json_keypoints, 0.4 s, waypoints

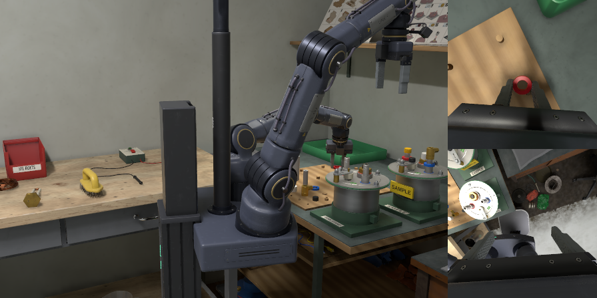R 413 -160 495, 0 0 -100, 0 -100 0, 110. L 617 583 47, 7 23 -97, 96 -28 0, 35. Base. Camera -293 -1360 655, 19 95 -25, 98 -20 -1
{"right": {"points": [413.4, -160.3, 615.5, 413.2, -95.5, 495.4, 413.1, -225.5, 495.6]}, "left": {"points": [609.0, 555.1, 163.7, 643.3, 575.0, 47.2, 590.8, 590.6, 47.2]}, "base": [0.0, 0.0, 0.000]}

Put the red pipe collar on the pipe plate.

{"right": {"points": [412.9, -161.1, 615.5, 412.8, -96.2, 495.4, 412.7, -226.2, 495.5]}, "left": {"points": [559.3, 447.9, 273.8, 593.4, 461.4, 157.4, 554.5, 484.6, 157.5]}, "base": [0.1, 0.0, 0.000]}
